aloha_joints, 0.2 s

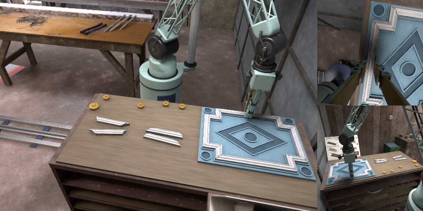R joints -26 24 121 0 35 -37, 577 271 54, 0 0 -100, 89 -45 0, 24. Torso joints 24. Base. Camera 1277 -378 786, -74 21 -64, 26 96 1
[-0.460, 0.411, 2.114, -0.003, 0.614, -0.645, 0.14, 0.024, 0.000, 0.000, 0.000]

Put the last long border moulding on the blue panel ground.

[-0.460, 0.412, 2.115, -0.003, 0.612, -0.645, 0.22, 0.024, 0.000, 0.000, 0.000]
